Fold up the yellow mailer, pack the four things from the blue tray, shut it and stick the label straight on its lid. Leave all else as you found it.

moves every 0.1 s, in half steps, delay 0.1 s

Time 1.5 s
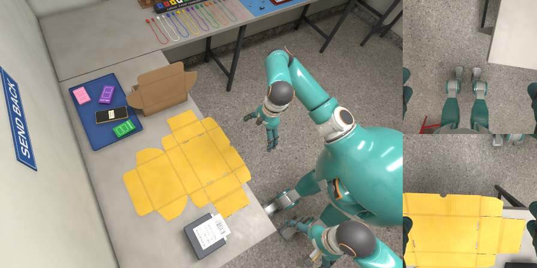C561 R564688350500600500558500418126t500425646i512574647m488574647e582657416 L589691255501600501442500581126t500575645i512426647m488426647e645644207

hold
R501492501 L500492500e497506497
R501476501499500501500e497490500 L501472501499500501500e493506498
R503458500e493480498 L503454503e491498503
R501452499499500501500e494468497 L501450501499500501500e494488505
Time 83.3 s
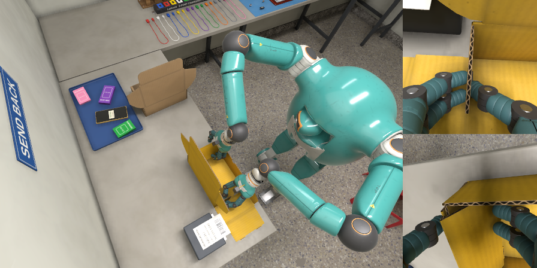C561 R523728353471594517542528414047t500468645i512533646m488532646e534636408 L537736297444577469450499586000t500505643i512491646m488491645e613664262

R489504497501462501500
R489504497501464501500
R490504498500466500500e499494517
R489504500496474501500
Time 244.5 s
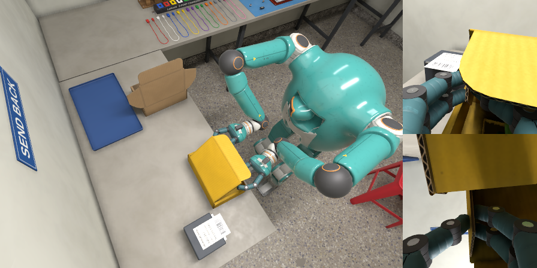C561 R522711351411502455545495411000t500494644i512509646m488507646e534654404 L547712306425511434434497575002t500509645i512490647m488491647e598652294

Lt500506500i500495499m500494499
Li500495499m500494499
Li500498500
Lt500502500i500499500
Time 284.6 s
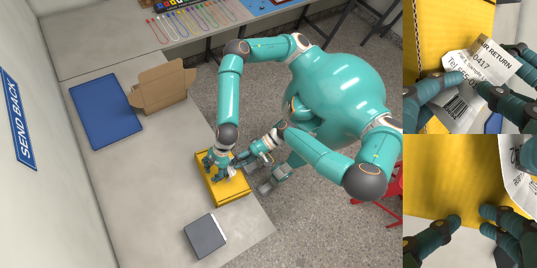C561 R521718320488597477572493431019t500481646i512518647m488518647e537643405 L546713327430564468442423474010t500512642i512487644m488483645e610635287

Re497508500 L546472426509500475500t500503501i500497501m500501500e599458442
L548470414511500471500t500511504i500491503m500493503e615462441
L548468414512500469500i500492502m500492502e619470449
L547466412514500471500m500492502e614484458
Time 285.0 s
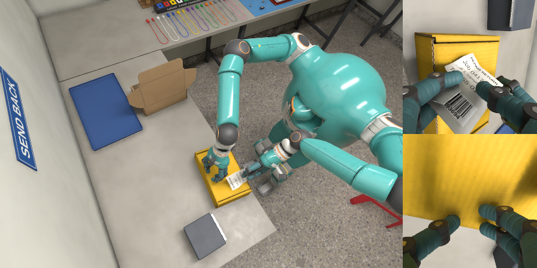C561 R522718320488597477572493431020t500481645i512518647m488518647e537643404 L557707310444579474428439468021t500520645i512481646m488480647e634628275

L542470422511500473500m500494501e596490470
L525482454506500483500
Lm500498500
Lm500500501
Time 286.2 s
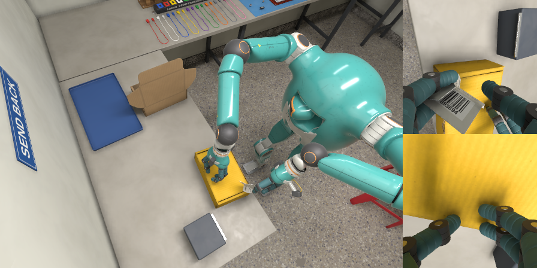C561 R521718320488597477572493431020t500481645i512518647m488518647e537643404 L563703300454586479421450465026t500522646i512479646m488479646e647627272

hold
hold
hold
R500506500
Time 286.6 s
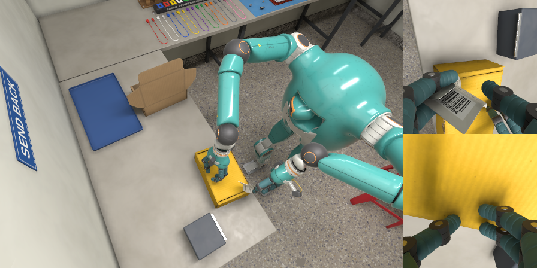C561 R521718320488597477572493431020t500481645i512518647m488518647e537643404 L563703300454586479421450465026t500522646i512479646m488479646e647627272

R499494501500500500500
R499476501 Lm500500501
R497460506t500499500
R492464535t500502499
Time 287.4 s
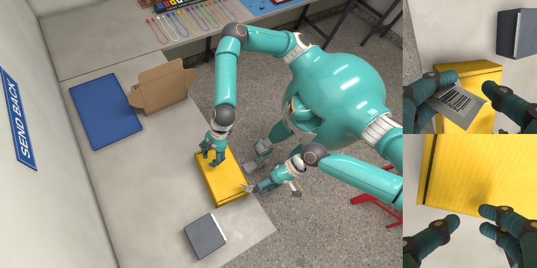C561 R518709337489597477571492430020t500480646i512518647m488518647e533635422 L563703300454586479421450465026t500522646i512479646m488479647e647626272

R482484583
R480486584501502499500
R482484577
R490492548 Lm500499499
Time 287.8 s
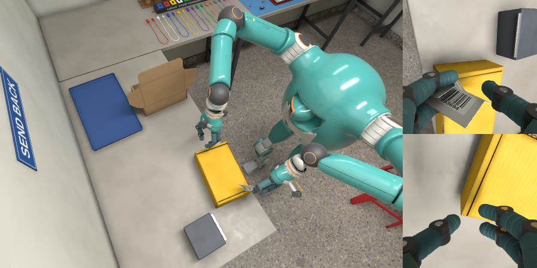C561 R514705354489597477571492430020t500481646i512518647m488518647e531632439 L563703300454586479421450465026t500522646i512479646m488479647e647627272

R497498517
hold
hold
hold
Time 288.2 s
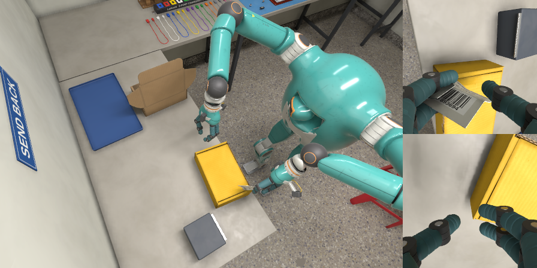C561 R513705356489597477571492430020t500481646i512518647m488518647e531632442 L563703300454586479421450465026t500522646i512479646m488479646e647627271

hold
L499488501m500500501
L494478503
L490476507496502498500
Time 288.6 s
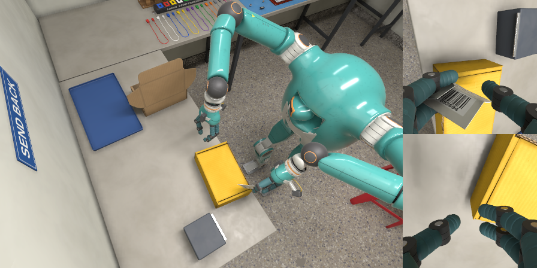C561 R513705356489597478571492430020t500481646i512518647m488518647e531632441 L562700300454586479421450465026t500522646i512479646m488479647e647626272

L485482514492506497500
L481490521485508495500
L478496523479510495500
L478500526476512495500
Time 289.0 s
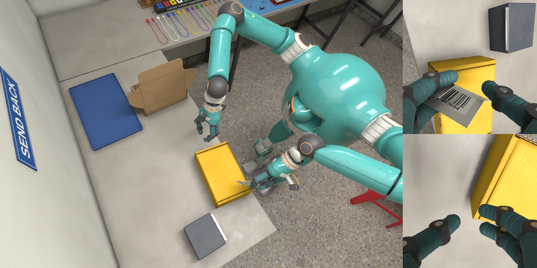C561 R513705356489597478571492430020t500481646i512518647m488518647e531632441 L559698304456585473418449475026t500522646i512479646m488479647e639622276

L477500528476512492500
L477500528476512492500e445480544
L475500526478512494500e449480545
L477500525478512494500m500500499
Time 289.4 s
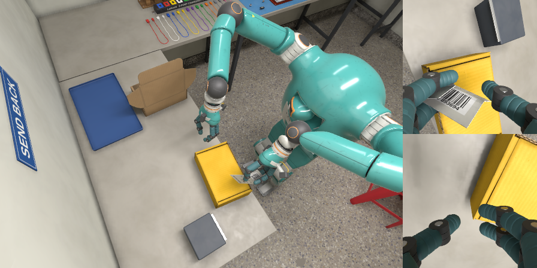C561 R513705357489597478571492430020t500481646i512518647m488518647e531632441 L553697309457582462413451492026t500522646i512479646m488479647e628619285

L478500526478512494500
L478502526478510494500
L475500526476512495500
L477502525475512494500
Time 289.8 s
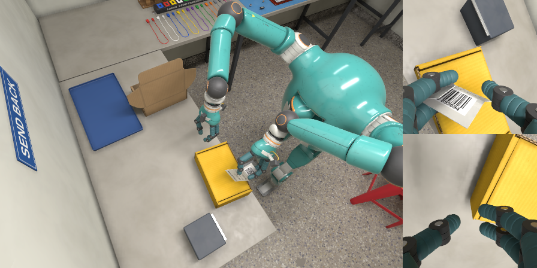C561 R513705356489597478571492430020t500481646i512518647m488518647e531632441 L548697315457577452411455508026t500522646i512479646m488479646e618617294

L478504526476512492500
L478502526478512494500m500500501
L478502526478512494500
L477502525478512494500
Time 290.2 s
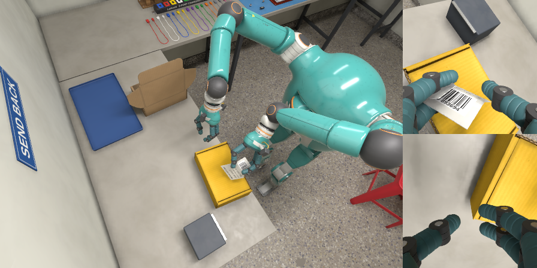C561 R513705356489597478571492430020t500481646i512518647m488518647e531632441 L543698320457570443410463523026t500522646i512479646m488479647e609617305

L477504525476512495500m500501500
L479504525476512495500e471502554
L482504522478512494500
L484504518476512492500
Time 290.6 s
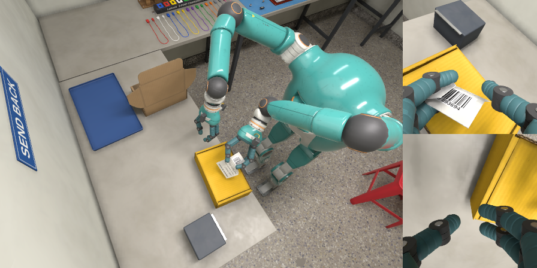C561 R513705357489597478571492430020t500481646i512518647m488518647e531633441 L539698325455561435411473537026t500522646i512479646m488479647e603618315

L487504515476512492500
L490506512478512494500
L493506510476512495500
L494506508476512495500
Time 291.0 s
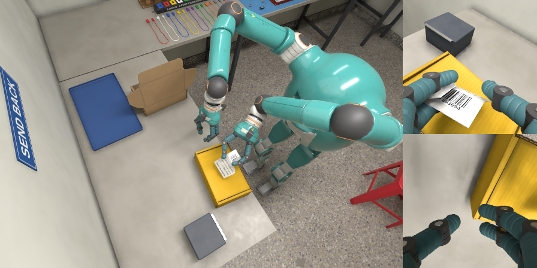C561 R513705356489597478571492430020t500481646i512518647m488518647e531632441 L536699327451552430414485549026t500522646i512479646m488479647e599620323

L496506507478512494500
L497506503476512492500
L500506500475512494500
L501506501475512494500
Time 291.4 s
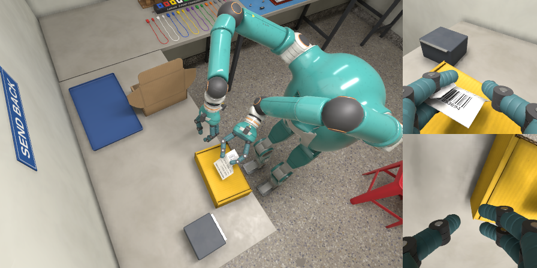C561 R513705356489597478571492430020t500481646i512518647m488518647e531632441 L535700328447541426418499558026t500522646i512479646m488479647e596621330

L501506501478512494500
L501508501478512494500
L500508500478512494500m500500499
hold
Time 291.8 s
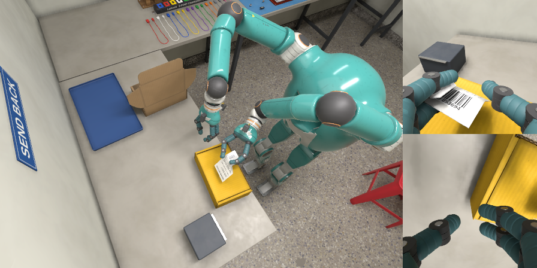C561 R513705356489597478571492430020t500481646i512518647m488518647e531632441 L535701328442531425424514564026t500522646i512479646m488479647e594623335

L500502500496502498500
Lm500499500
L500500500
hold
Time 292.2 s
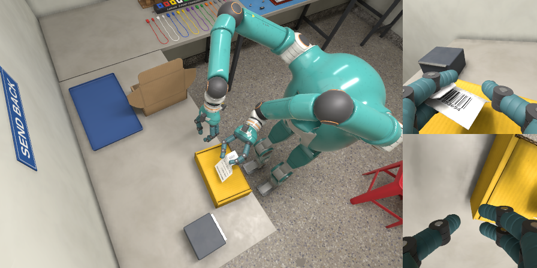C561 R513705356489597478571492430020t500481646i512518647m488518647e531632441 L535701328442530425425516564026t500522646i512479646m488479646e594624335

Lm500499501
L501500501
hold
hold
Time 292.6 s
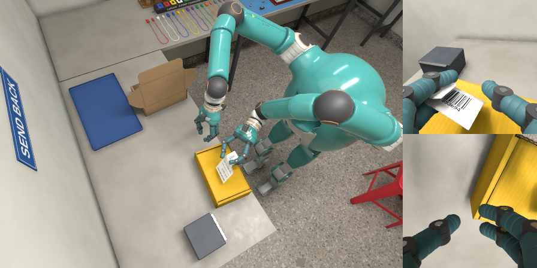C561 R513705356489597478571492430020t500481646i512518647m488518647e531632441 L535701328442530425425516564026t500522646i512479646m488478647e594623335

hold
L496502498501500504500m500501500e500500506
L494504497503500509500
L493504496504498510500
L493504496505498511500
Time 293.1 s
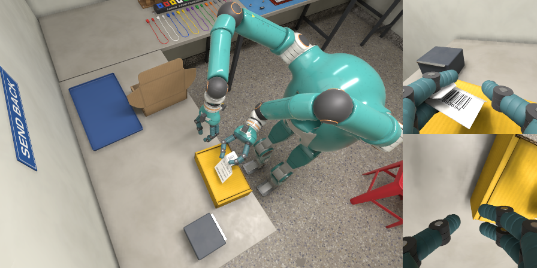C561 R513705356489597478571492430020t500481646i512518647m488518647e531633441 L535702328441529425424512564026t500522646i512479646m488479647e594624336

L493506496505500511500
L493506496504500510500
L492506497502500511500
L492506497502498511500
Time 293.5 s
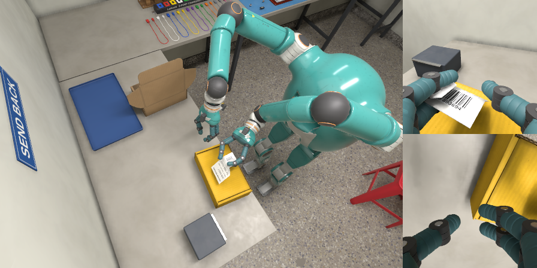C561 R513705356489597478571492430020t500481646i512518647m488518647e531633441 L533703327439526425423503564026t500522646i512479646m488479647e592626335

L492506497504498510500
L493506496504500510500
L494506497504500510500
L494508497504500510500
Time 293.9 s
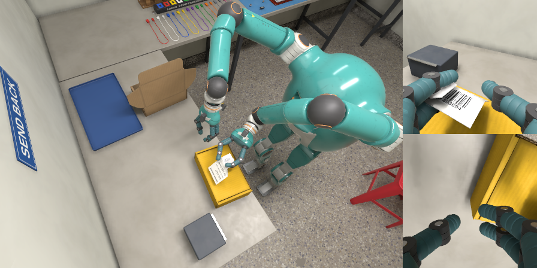C561 R513705356489597478571492430020t500481646i512518647m488518647e531633441 L531704326437523425423496563026t500522646i512479646m488479647e591629335

L494510497504500507500
L497512497503500506500
L496512498501500504500
L499514499
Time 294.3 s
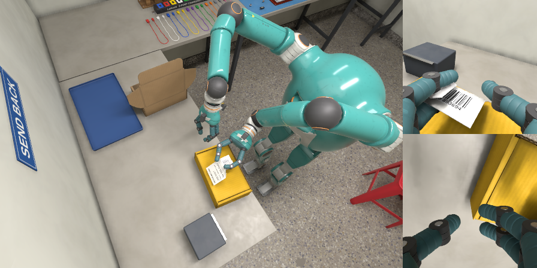C561 R513705356489597478571492430020t500481646i512518647m488518647e531633441 L530706325436521426423490563026t500522646i512479646m488479647e590632335

L500518500
L503518503
L504516502m500500499
L504514502
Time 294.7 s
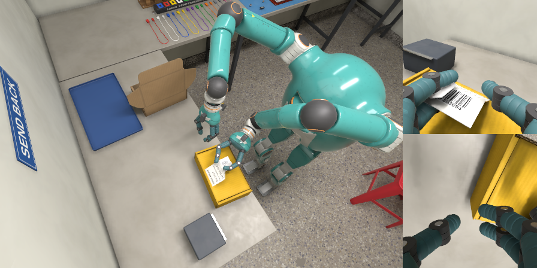C561 R513705356489597478571492430020t500481646i512518647m488518647e531633441 L530710326436521426423490563026t500522646i512479646m488479647e589634335

L507514502
L508514503
L508514503
L506512503m500500501
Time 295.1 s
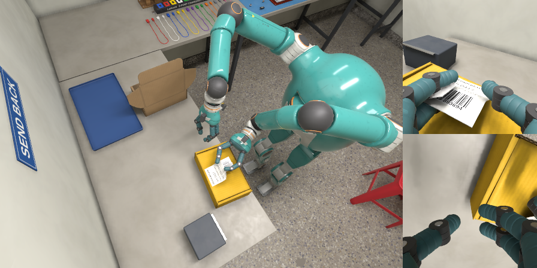C561 R513705356489597478571492430020t500481646i512518647m488518647e531633441 L532713326436521426423490563026t500522646i512479646m488479646e588637336

L506512503
L506512503
L504508502
hold
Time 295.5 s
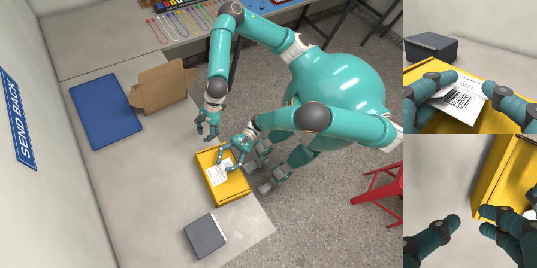C561 R513705356489597478571492430020t500481646i512518647m488518647e531633441 L533715327436521426423490563026t500522646i512479646m488479647e587638336

hold
R494500470500510500500e502496468
R486500442499520499500e503498436 Lm500499500
R482498429499522499500e505502427
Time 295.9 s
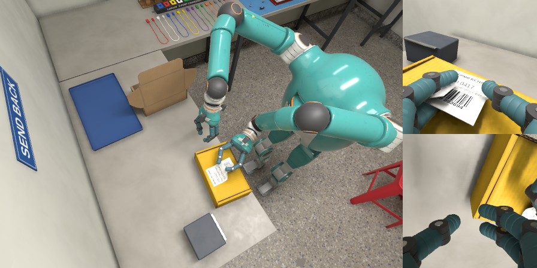C561 R512705352488597478567492426020t500481646i512518647m488518647e532632435 L533715327436521426423490563026t500522646i512479646m488479647e587638336

R482500432499522501500e508504427
R487500433499522501500
R495502436499518501500
R503502439497514500500
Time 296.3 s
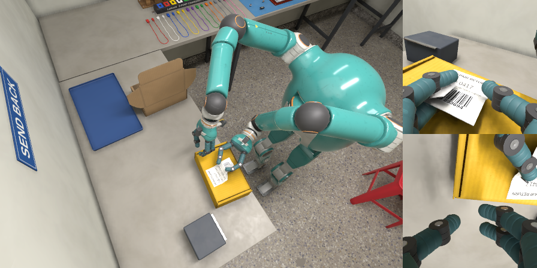C561 R509705338485597480554491416020t500481646i512518647m488518647e534634419 L533715327436521426423490563026t500522646i512479646m488479647e587638337

R512506445497510500500
R521512453500506500500
R530514456500504500500
R534514457e520500460 Lm500501500
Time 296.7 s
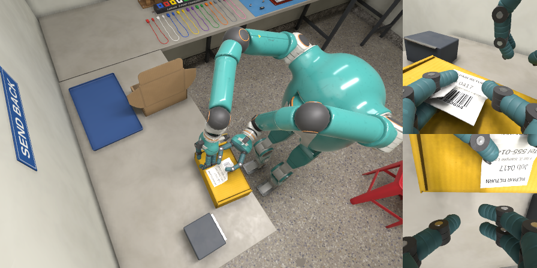C561 R512706326484597480549490413020t500481646i512518647m488518647e537637408 L533715327436521426423490563026t500522646i512479646m488479647e587638337

R535516461e518502464
R532520473
R529526481 L500500500
R524534491
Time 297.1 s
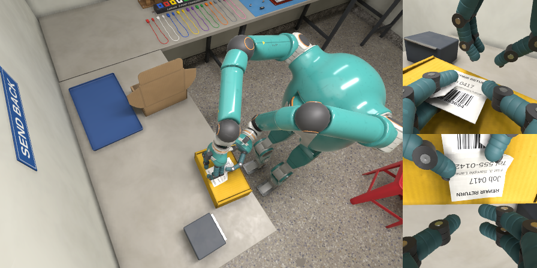C561 R520710319484597480548490413020t500481646i512518647m488518647e540638402 L533715327436521426423490563026t500522646i512479646m488479647e587638337

R519532496
R510530499
R504530499
R501518499
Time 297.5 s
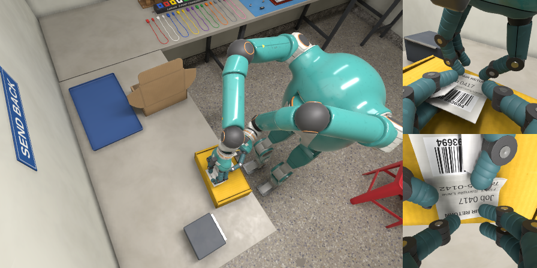C561 R523717318483597480548490413020t500481646i512518647m488518647e539641401 L533715327436521426423490563026t500522646i512479646m488479647e587638337

Lm500499500
hold
hold
R500510500
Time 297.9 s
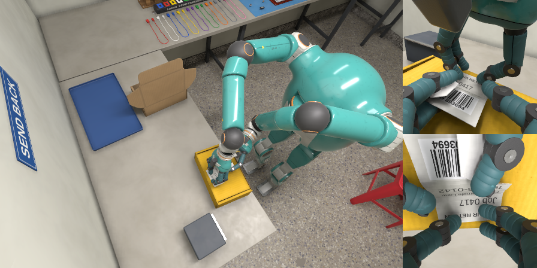C561 R523718318483597480548490413019t500482645i512518647m488518647e539641401 L533715327436521426423490563026t500522646i512479646m488479647e587638337

R500512500t500498501
hold
R501514499
R501516499
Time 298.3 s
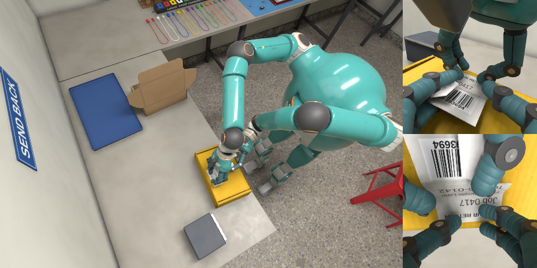C561 R523718318483597480548490413019t500482645i512518647m488518647e539641401 L534715327436521426423490563026t500522646i512479646m488479647e587638337

Rt500497502i500501500
hold
hold
L501500499
Rt500496502 L507500499
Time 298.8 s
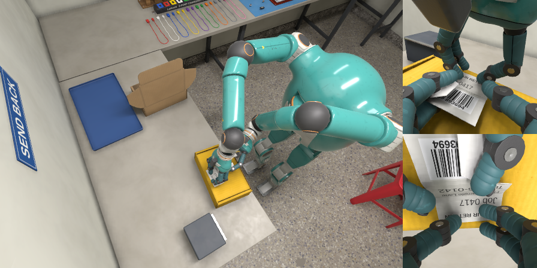C561 R523718318483597480548491413019t500482645i512518647m488518647e540641401 L534715327436521426423490563026t500522646i512479646m488479647e587639337

L510498499
L510498499
L510500499
Rt500495502 L510500499
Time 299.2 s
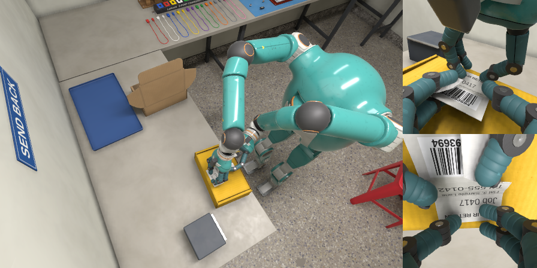C561 R523718318483597480548491413019t500482645i512518647m488518647e540641401 L536715327436521426423490563026t500522646i512479646m488479647e587638336

L510500499
L509500497
L510502499
L510502499
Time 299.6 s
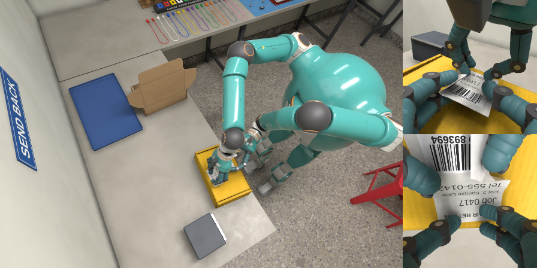C561 R523718318483596480548491413020t500481645i512518647m488518647e540641401 L538715327436521426423490563026t500522646i512479646m488479647e587638336

Rt500495503 L510500499
L510500499
L510500499
L510502499
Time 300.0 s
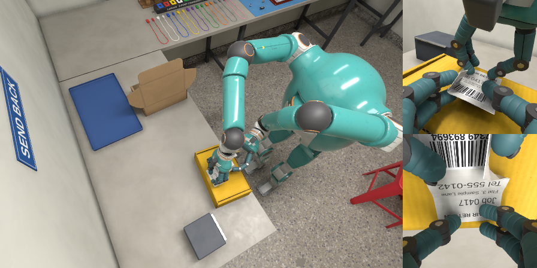C561 R523718318483596480548491413020t500481646i512518647m488518647e540641400 L541715327436521426423490563026t500522646i512479646m488479647e587637336

L510502499
L510502499e501496507
L510500499
Rt500495502 L510500499
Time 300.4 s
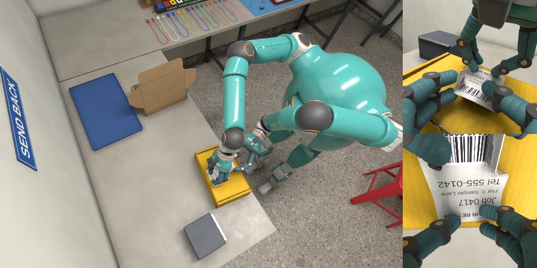C561 R523718318483596480548491413020t500481646i512518647m488518647e540641400 L543715327436521426423490563026t500522646i512479646m488479647e588637337

L510502499
Rt500494501 L510502499
L510500499
L510500499
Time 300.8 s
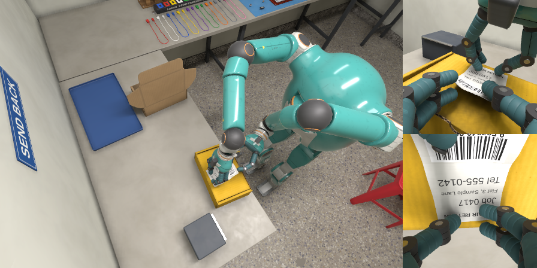C561 R523718318483596480548491413020t500481645i512518647m488518647e540641400 L546715327436521426423490563026t500522646i512479646m488479647e588637337

L507500499
hold
hold
R500518503
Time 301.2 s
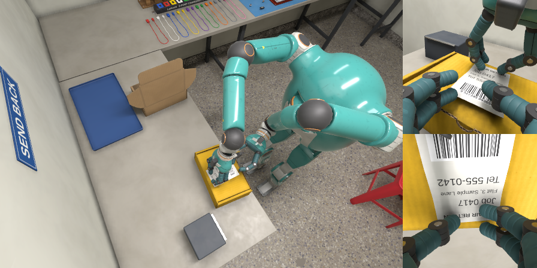C561 R523718318483596480548491413021t500481645i512518647m488518647e540641400 L548715327436521426423490563026t500522646i512479646m488479647e588636337

hold
hold
Rt500495503
hold
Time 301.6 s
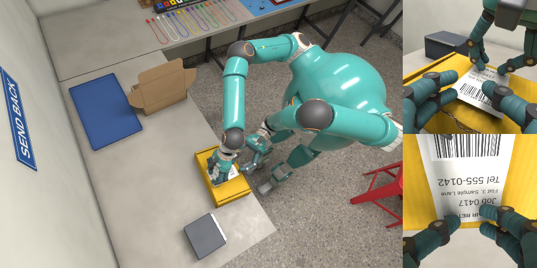C561 R523718318483596480548491413020t500481645i512518647m488518647e540641401 L547715327436521426423490563026t500522646i512479646m488479647e588636337

L499502499
hold
R500518500
Rt500494503
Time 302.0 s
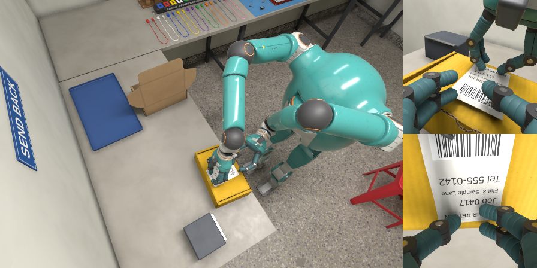C561 R523718318483596480548491413020t500482645i512518647m488518647e540641401 L547715327436521426423490563026t500522646i512479646m488479647e588636337

hold
Rt500494502 L499500496
L515486469501500499500
R500516500t500493502 L533468436503500494500
R500496500 L534458416505500487500
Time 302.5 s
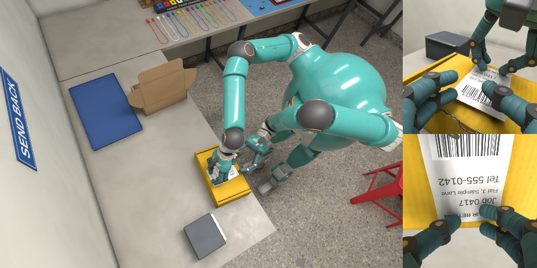C561 R523718318483596480548491413020t500482645i512518647m488518647e540641401 L550713323436522426423490563026t500522646i512479646m488479647e590631332

R504476502 L525458410508500479500
R529474514 L521456409509498475500e580426386
R559488524t500503499 L521454412511498473500e598452359
R549510520t500505498 L521456412512500472500e617476347
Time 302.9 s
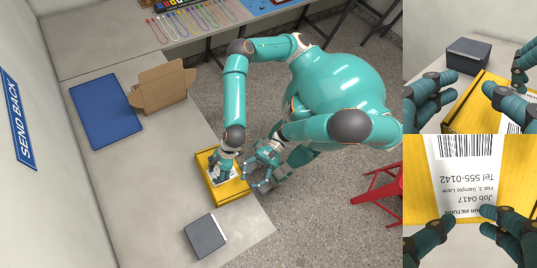C561 R527714320483597480548490413026t500475648i512518647m488518647e540637404 L556704304441536428422498562026t500522646i512479646m488479647e607617307

R520520506t500505498 L518456411511500473500e622494364
R501532501 L512474440506500483500e582502418
R497528500 Le531504468
R499520501t500501500
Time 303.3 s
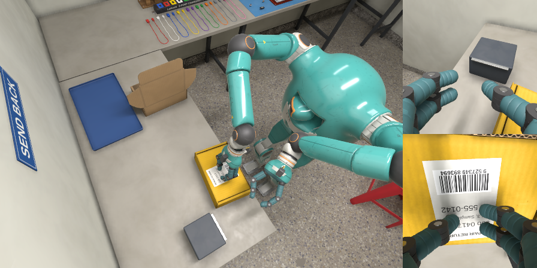C561 R532718321483597480548491413021t500481645i512518647m488518647e539637403 L560697289447550431422505563026t500522646i512479646m488479647e625616289

R499514501
R500494500
R506472500
R531470512497500503500e511462512
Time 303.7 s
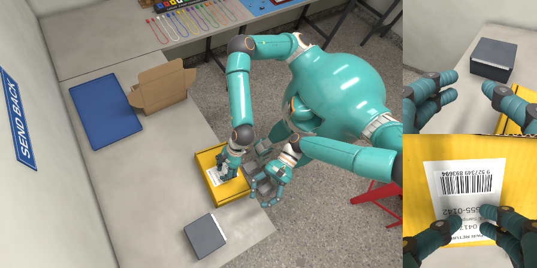C561 R532717322483597481548491413020t500481645i512518647m488518647e539636404 L560698290448549431422506563026t500522646i512479646m488479647e625617289

R559488524497500506500
R549512520
R521526508
R503530500
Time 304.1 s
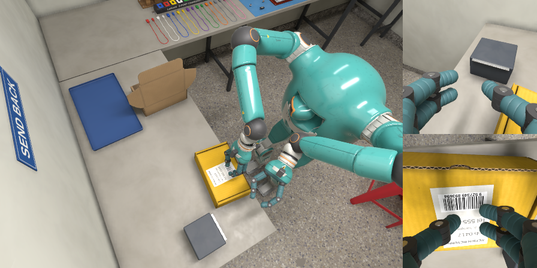C561 R541716326481596479548491413020t500481646i512518647m488518647e541631405 L560697290447549430422505563026t500522646i512479646m488479647e624617289

R499528499
R500518500
hold
hold
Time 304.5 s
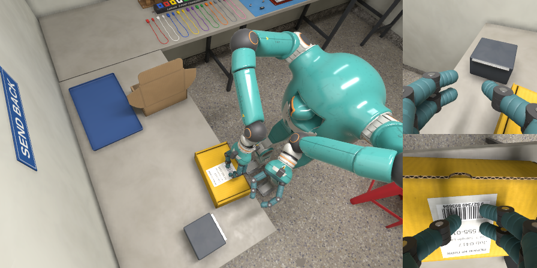C561 R540719325480596479548491413019t500482645i512519647m488518647e541633404 L560697290447549430422505563026t500522646i512479646m488479647e624617289

Ri500499500
Rt500498501
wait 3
L500500497
Rt500498502 L499500496
